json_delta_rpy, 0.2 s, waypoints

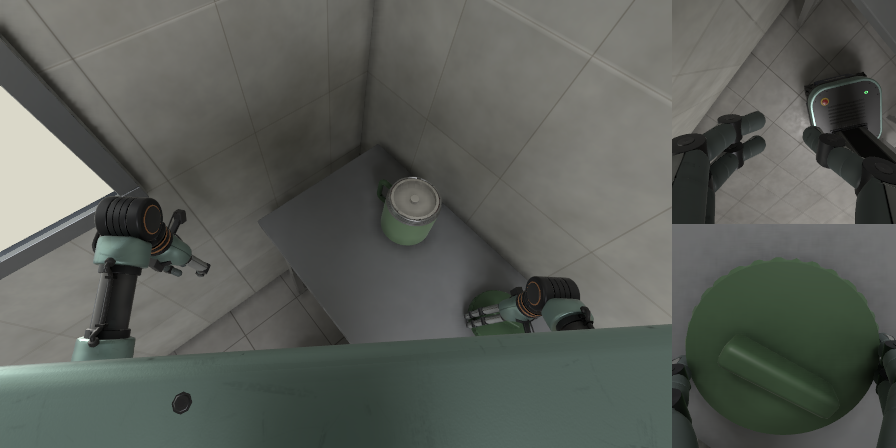R 268 -440 782, 0 0 -100, 0 100 0, 126, tips 0 -83 141, 12 79 144, -12 79 143. L 381 304 969, 0 0 -100, -29 -96 0, 31, tips 0 25 145, 12 -24 146, -12 -23 146. Base. Camera 116 -4 1658, 46 -3 -89, -6 -100 0

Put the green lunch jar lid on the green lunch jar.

{"right": {"position": {"x": 20.6, "y": 8.8, "z": 60.0}, "rotation": {"roll": 0.1, "pitch": 0.0, "yaw": 0.0}, "thumb": {"thumb_x": 0.0, "thumb_y": 37.8, "thumb_z": 9.4}, "index": {"index_x": 0.0, "index_y": -31.8, "index_z": 8.2}, "middle": {"middle_x": 0.0, "middle_y": -28.6, "middle_z": 7.6}}, "left": {"position": {"x": -0.3, "y": -0.2, "z": 0.5}, "rotation": {"roll": -0.4, "pitch": -0.1, "yaw": 0.0}, "thumb": {"thumb_x": 0.0, "thumb_y": 0.1, "thumb_z": 0.0}, "index": {"index_x": 0.0, "index_y": 0.1, "index_z": 0.0}, "middle": {"middle_x": 0.0, "middle_y": -0.4, "middle_z": 0.0}}, "base": {"forward": 0.2, "left": -0.2, "turn_left": 0.0}}
